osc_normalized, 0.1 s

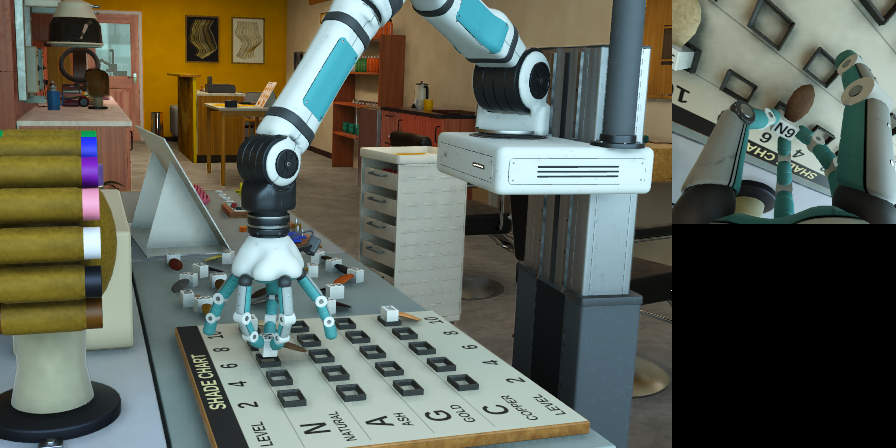R 552 341 57, 0 0 -100, 23 97 0, 25, tips 0 -21 145, 88 -29 145, 13 17 146, -11 15 145, -89 -29 145. Base. Camera 684 1479 433, -19 -96 -18, -98 19 2

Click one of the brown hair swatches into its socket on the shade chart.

[0.002, -0.001, -0.007, -0.001, 0.001, -0.007, 0.88, 0.000, 0.000, 0.000, 0.000, 0.000, 0.000, 0.000, 0.000, 0.000, 0.000, 0.000, 0.000, 0.000, 0.000, 0.000, 0.000, 0.000, 0.000]
